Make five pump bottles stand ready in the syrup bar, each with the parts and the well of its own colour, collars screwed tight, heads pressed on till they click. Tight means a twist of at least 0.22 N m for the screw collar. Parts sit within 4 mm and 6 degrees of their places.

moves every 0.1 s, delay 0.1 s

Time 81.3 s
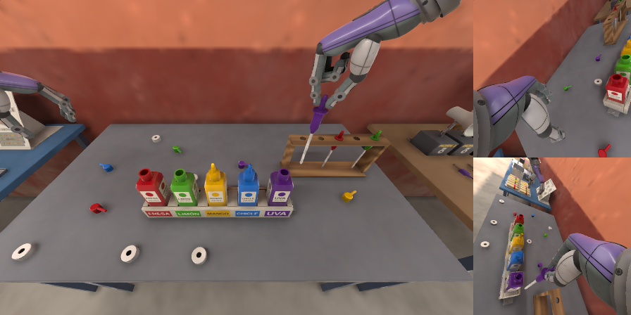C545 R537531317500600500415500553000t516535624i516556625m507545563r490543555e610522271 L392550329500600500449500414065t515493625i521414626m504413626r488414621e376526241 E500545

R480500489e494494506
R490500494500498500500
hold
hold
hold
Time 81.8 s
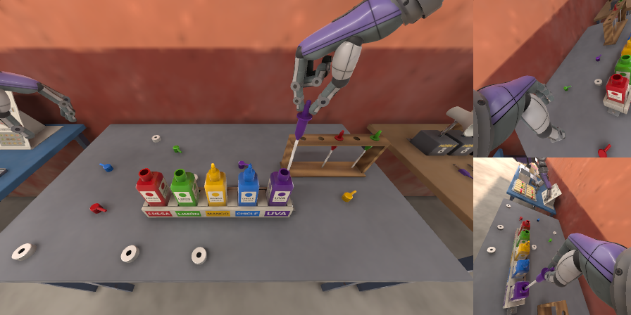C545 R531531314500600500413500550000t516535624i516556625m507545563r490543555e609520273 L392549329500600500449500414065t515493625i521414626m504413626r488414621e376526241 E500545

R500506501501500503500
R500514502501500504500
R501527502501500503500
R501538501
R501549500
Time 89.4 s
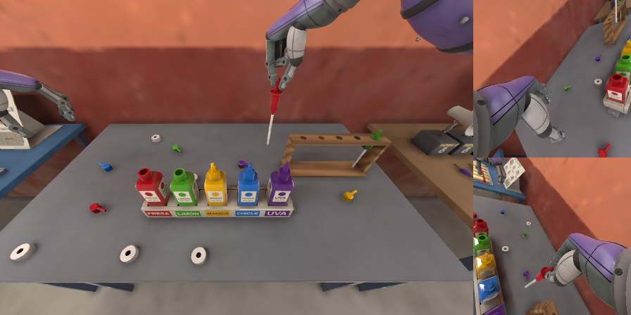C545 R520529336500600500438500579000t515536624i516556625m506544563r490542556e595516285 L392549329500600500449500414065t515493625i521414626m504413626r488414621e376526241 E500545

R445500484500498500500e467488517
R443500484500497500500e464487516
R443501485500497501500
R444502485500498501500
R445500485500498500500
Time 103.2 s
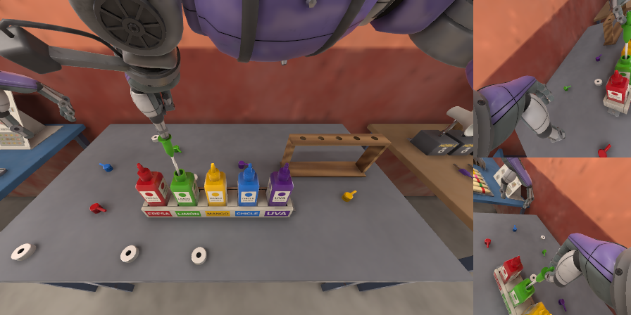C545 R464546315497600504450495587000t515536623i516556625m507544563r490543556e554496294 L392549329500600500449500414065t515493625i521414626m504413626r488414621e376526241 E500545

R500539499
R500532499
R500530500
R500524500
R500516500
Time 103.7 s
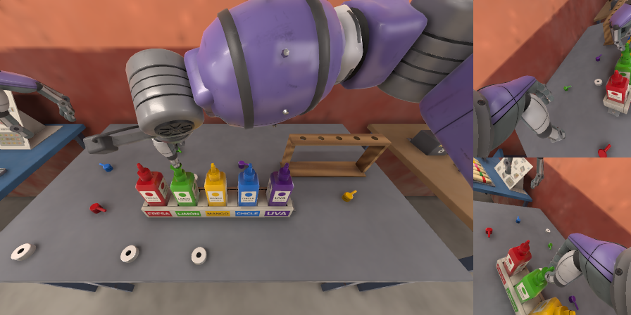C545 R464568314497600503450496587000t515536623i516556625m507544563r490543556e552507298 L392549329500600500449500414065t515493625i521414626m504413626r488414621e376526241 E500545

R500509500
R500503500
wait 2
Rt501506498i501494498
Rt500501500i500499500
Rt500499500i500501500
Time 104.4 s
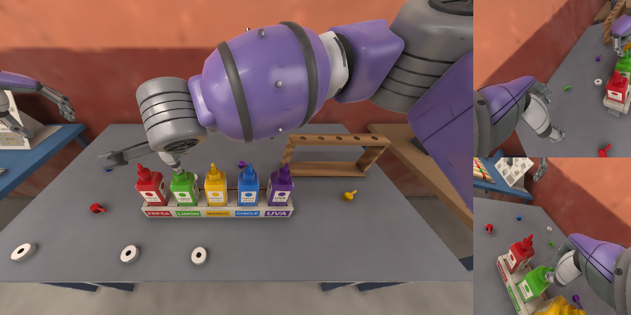C545 R464571314497600504450495587000t515535624i516556625m507544563r490543556e552509299 L392549329500600500449500414065t515493625i521414626m504413626r488414621e376526241 E500545

Rt500499500i500501500
hold
hold
R500494500t500497500i499503500e500493498
R500483500i499504499e501486496
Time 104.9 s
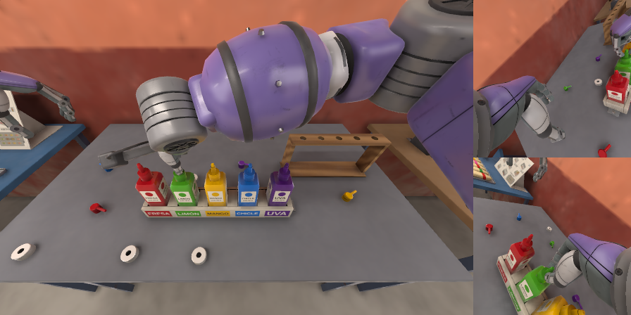C545 R464571314497600504450495587002t515534624i516558626m507544563r490543556e552509299 L392549329500600500449500414065t515493625i521414626m504413626r488414621e376526241 E500545

R500473500m500500501
R500468500i499503500m500498503r500498505
R501471500m500499507r500497506
R500477500i500502501m500500505r500498508
R500486500m500500504
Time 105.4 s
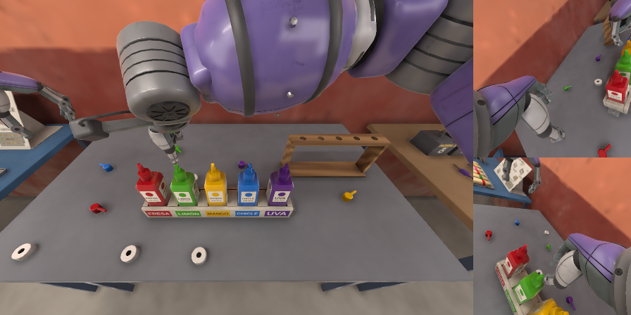C545 R464558314497600504450495587007t515531624i515563625m507542566r490540560e554502297 L392549329500600500449500414065t515493625i521414626m504413626r488414621e376526241 E500545

Rt500499501r500501504
Rm499500502
Rm499500502r500500501
Rm500500502
Rt500499500i500502500m500500502
Rt500490502i500512502m500501511
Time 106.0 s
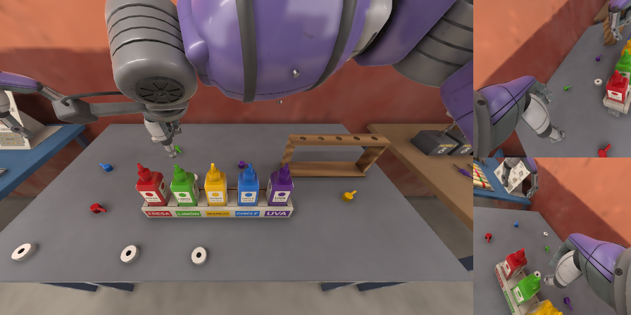C545 R464555314497600504450495587009t515530625i515564626m506542572r490540566e554500296 L392549329500600500449500414065t515493625i521414626m504413626r488414621e376526241 E500545

Rt500476502i501525502m498513535
Rt500465499i504533499m497541549
Rt501468496i508528496m498554539
Rm502550517
Ri504507498m503526502
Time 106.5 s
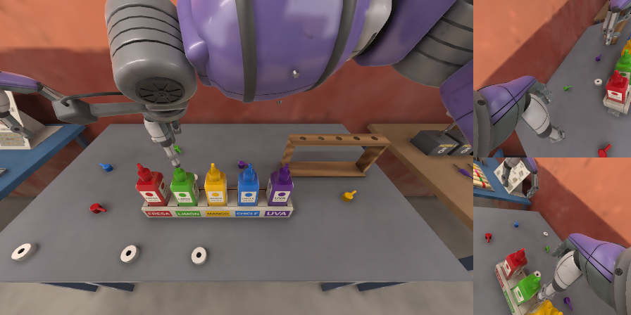C545 R464555314497600504450495587087t515493624i521602625m504587625r490540566e554500296 L392549329500600500449500414065t515493625i521414626m504413626r488414621e376526241 E500545

Rm502512499
hold
R500497500500499500500t500509501i500492501m500496500
R498488498499495498500t500515501i500487501m500489500
R496482494497490497500t499517501i500485501m500488500
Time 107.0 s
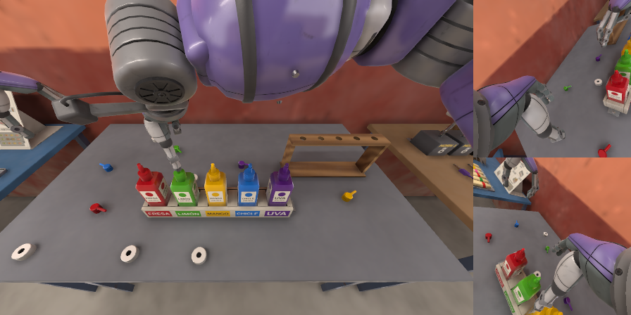C545 R464555314497600503450495586096t516490623i523604625m506605625r490540566e554500296 L392549329500600500449500414065t515493625i521414626m504413626r488414621e376526241 E500545

R493492487497485498500t499515500i500487500m500488500e500498499
R490509479498482499500t500514500i500488500m500488500e499505502
R486526471500481499500t500506500i500488500m500488500
R483536466500481500500t500505500i500495500m500489500
R482541464500481500500t500504500i500496500m500495500
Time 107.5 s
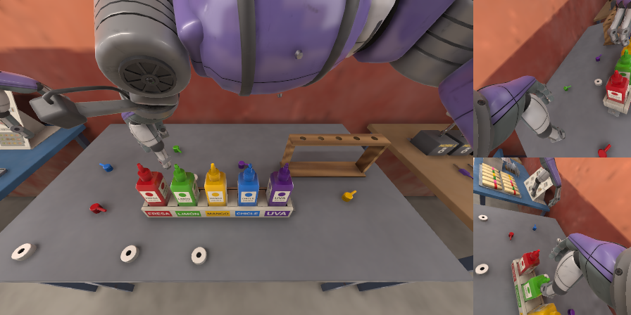C545 R460555306500600500429500571055t515513624i523581625m506584625r490540566e553501296 L392549329500600500449500414065t515493625i521414626m504413626r488414621e376526241 E500545

R482541465500481500500t500500501i500499500m501500500
R483538468500481500500t500504500i500496500m500499500r500500499e482521505
R482536472499481501500t500501500i500499500m500498500r500500501e482520504
R481534476499481501500t500504500i500498500r500501500e482522503
R479535479500481500500t500499500i500501500r500500501e482536504
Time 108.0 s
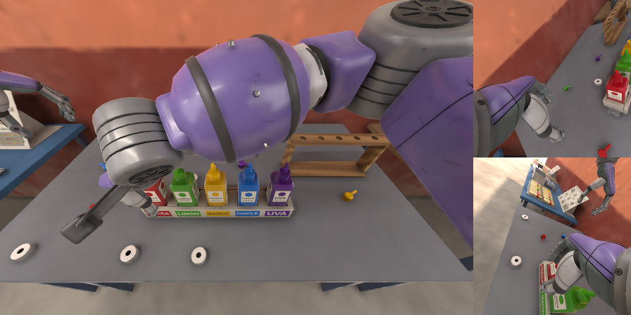C545 R450577287500600500408500539046t515517624i523576625m506578625r490540566e542514300 L392549329500600500449500414065t515493625i521414626m504413626r488414621e376526241 E500545

R474538482500482500500t500499500e478552502
R470540485500484500500t500499500e477561498
R467540488500485501500e475564492
R470534493500486501500e478556487
R477526496500489501500e483543487
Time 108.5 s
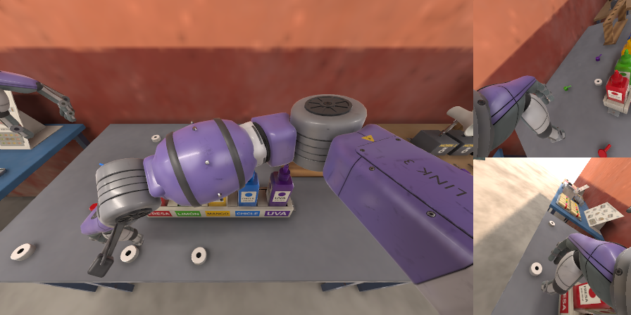C545 R436595280500600500401500512046t515516624i523577625m506577625r490540567e532538299 L392549329500600500449500414065t515493625i521414626m504413626r488414621e376526240 E500545

R485517499500493500500e488528489
R492509500e494515494
hold
hold
hold
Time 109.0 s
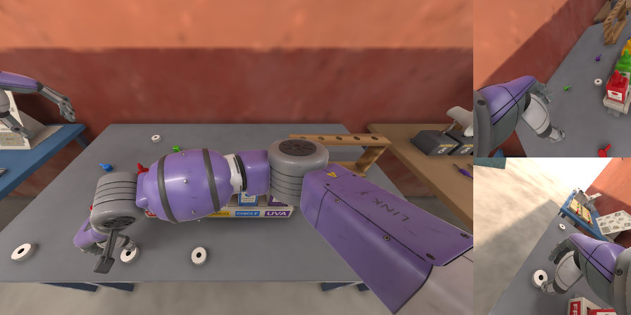C545 R429603279500600500400500500046t515516624i523577625m506577625r490540567e526551295 L392549329500600500449500414065t515493625i521414626m504413626r488414621e376526241 E500545

R501512501e502513496
R501523502500499500500e503526491
R501529502e503531488
R500526500t500503500i500497500m500497500e502529488
R500520500t500505500i500495500m500495500e502523489
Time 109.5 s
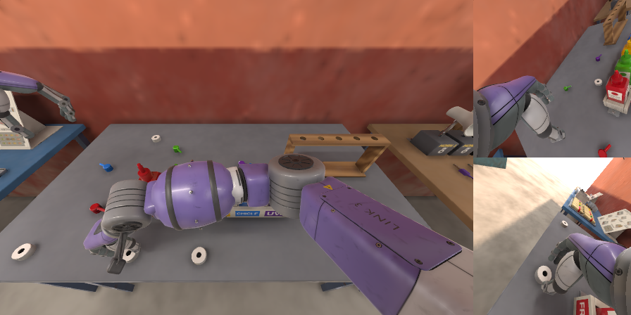C545 R429611279500600500400500500046t515516624i523577625m506577625r490540567e527560292 L392549329500600500449500414065t515493625i521414626m504413626r488414621e376526240 E500545

R500512500t500505500m500495500e501515492
R500505500t500505500i500495500m500495500
R500502500t500504500i500495500m500495500
Rt500501500i500499500m500499500
Rt500506499i500498499m500498499r500500499
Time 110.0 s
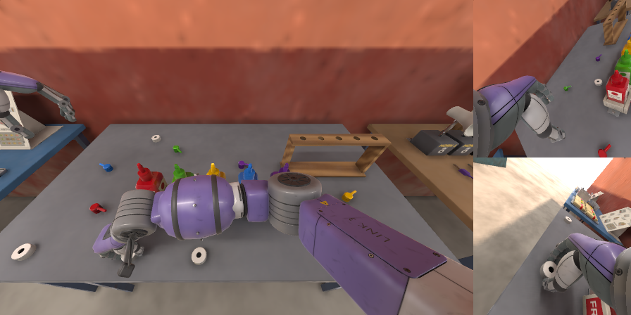C545 R429617279500600500400500500034t515522625i523570626m506570625r490540567e527566288 L392549329500600500449500414065t515493625i521414626m504413626r488414621e376526241 E500545

R500498500t501513497i500495499m500496498r500500497
R500485500t501517496i499493499m500493498
R500469500500499500500i499492498r500500497
R500454500500498500500t501516496i499490498m500491498r500500497
R500446500500497500500t502516496r500500497e497470513
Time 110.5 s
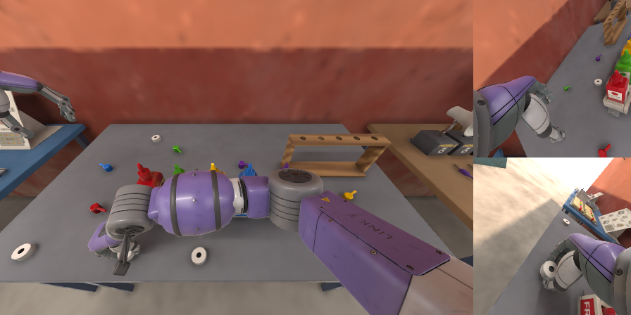C545 R429611279500600500400500499031t515524624i524570625m506570625r490540563e527564290 L392549329500600500449500414065t515493625i521414626m504413626r488414621e376526241 E500545

R500441500500496500500r500500497e497455517
R500442500500496500500r500500497e497442517
R501442501500496500500e499434514
R504443503500496500500t502515497i498492498m499493498r500501497e504433510
R514448510499496500500t502514497e515439507
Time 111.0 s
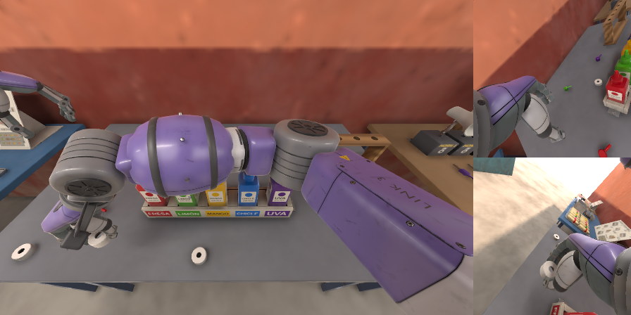C545 R430582279500600501400500493030t515524624i524569625m507569625r490540559e526539297 L392549329500600500449500414065t515493625i521414626m504413626r488414621e376526241 E500545

R525457518499496500500t502513497i499493498e527451505
R536471527499496500500m500494498r500501499e537471505
R543485532499496500500t501513497
R547495535500496500500r500502499
R548499536500496500500
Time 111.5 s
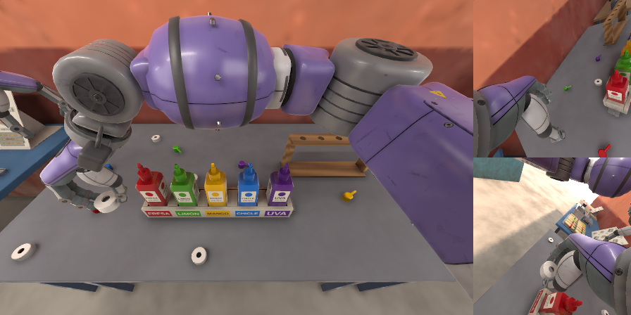C545 R444562289499600500401499486031t516524624i524570625m506569625r490542556e541519300 L392549329500600500449500414065t515493625i521414626m504413626r488414621e376526241 E500545

R548501535500496499500
R548501535500497499500
R547501534500497499500
R546501534499496499500
R544501533
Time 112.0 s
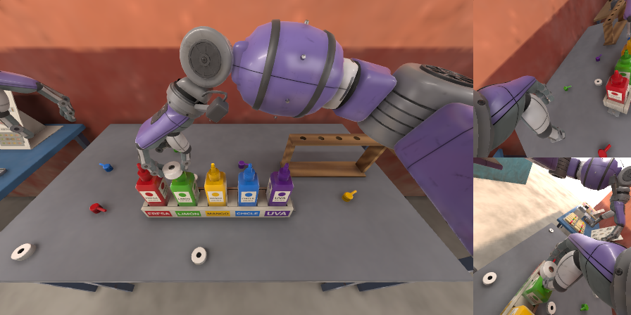C545 R469562307499600501402499479031t515524624i524570625m506569625r490543555e563526300 L392549329500600500449500414065t515493625i521414626m504413626r488414621e376526241 E500545

R540501529500497499500
R531500523
R520500515500498500500
R511500508
hold
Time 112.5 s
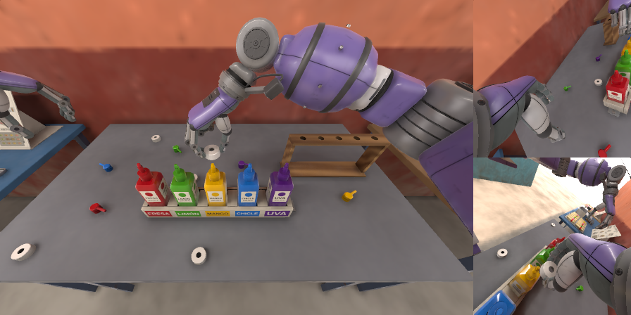C545 R487562321499600500403499474031t515524624i524570625m506569625r490543555e574530297 L392549329500600500449500414065t515493625i521414626m504413626r488414621e376526240 E500545

hold
R499500500500500499500
hold
hold
R497503488
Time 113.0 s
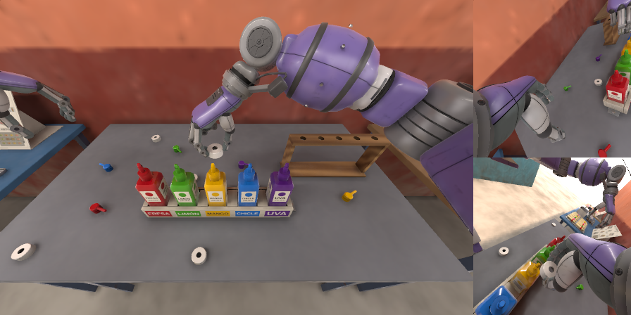C545 R488562321500600500403500474031t515524624i524570625m506569625r490543555e573529297 L392549329500600500449500414065t515493625i521414626m504413626r488414621e376526241 E500545

R494506477e506500498
R495510481
R498513493
R500515499
R500515500
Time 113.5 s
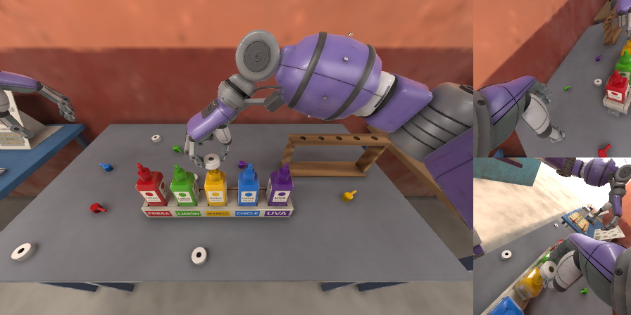C545 R486565315500600500403500474031t515524624i524570625m506569625r490543555e575531297 L392549329500600500449500414065t515493625i521414626m504413626r488414621e376526241 E500545

R500513500
R500511500
hold
hold
hold
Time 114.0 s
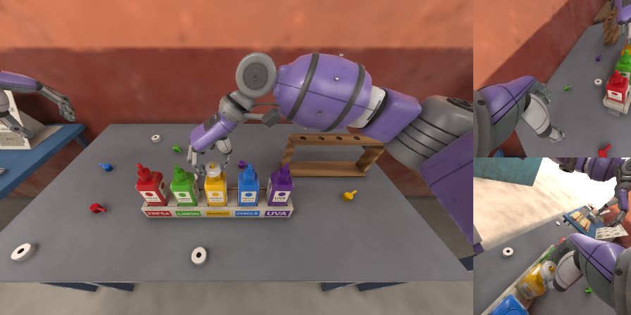C545 R486572315500600500403500474031t515524624i524570625m506569625r490543555e576534296 L392549329500600500449500414065t515493625i521414626m504413626r488414621e376526241 E500545

R500503501500506500500
R501506501500511500500
R501505500500513500500
R501502500501515500500
R500501500501528500500e513488495
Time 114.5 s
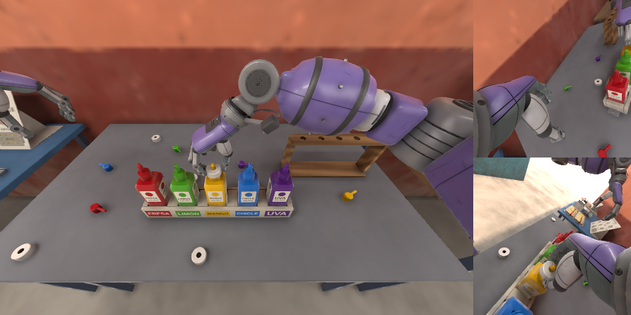C545 R486573315500600500401500486030t515524624i524569625m506569625r490543555e578534295 L392549329500600500449500414065t515493625i521414626m504413626r488414621e376526241 E500545

R501501500500541500500
R501501500500548500500t501514497i498493499m501494498e507496497
R500501500500550500500
R500501501500552501500
R500501501500554500500
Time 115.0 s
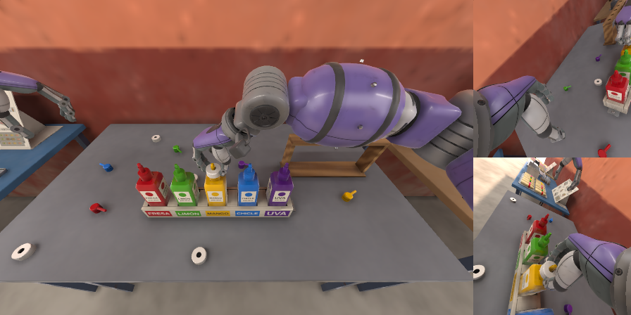C545 R486573315501600500415500553031t515524624i524570625m507569625r490543555e581531294 L392549329500600500449500414065t515493625i521414626m504413626r488414621e376526241 E500545

R500501500500555500500
R500501500500555500500e456490514
R500501500500555500500t502512497m500495498e452480512
R500501500500554499500e448465507
R501501499499554498500e447456501
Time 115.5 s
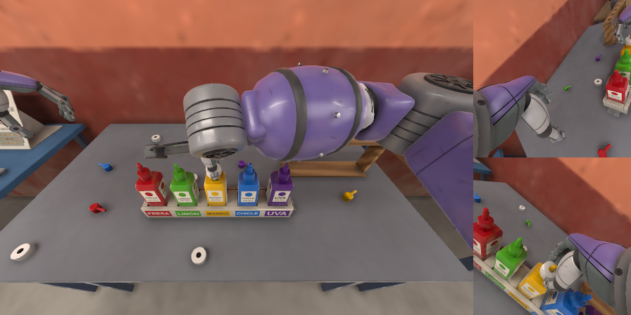C545 R486573315499600500505500600031t514523624i524569625m507569625r490543555e558522301 L392549329500600500449500414065t515493625i521414626m504413626r488414621e376526241 E500545

R501501500499554499500t503515497e447453495 Le500500499
R501501500500554499500t503516496i499493498m500494498e452467492
R500500500500555499500t503515497m500495499e460499497
R500500500500547499500t501507499i499497499m500498499
R500500500500536500500t500499500i499500500m500500499e482509500
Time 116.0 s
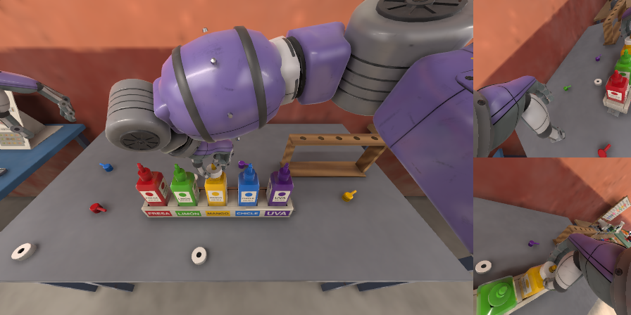C545 R487574315500600500580500561031t514523624i524569625m507569625r490543555e539511299 L392549329500600500449500414065t515493625i521414626m504413626r488414621e376527241 E500545

R500500500500514500500t500499500i500501500m500501500
R500500500500491500500t501498500i500502500m500502500
R500500500500469500500t501499500i500503500m500503500e515489500
R500500500500456500500t500497500i500504500m500504500e521476497
R500500500500449500500t500497500e529474496
